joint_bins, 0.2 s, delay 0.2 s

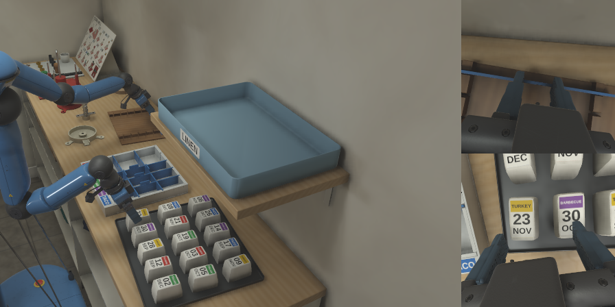R joints 30 -7 135 12 -107 -24, 397 -349 110, 39 0 -92, -1 -100 0, 94. L joints 18 43 48 16 -60 -29, 772 381 63, 56 -7 -82, -12 -99 0, 40. Torso joints 712. Base. Camera 21 -1544 1141, 45 71 -54, 86 -51 6

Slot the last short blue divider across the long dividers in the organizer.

128 128 128 128 128 128 255 128 128 129 128 127 128 85 128 128 128 128
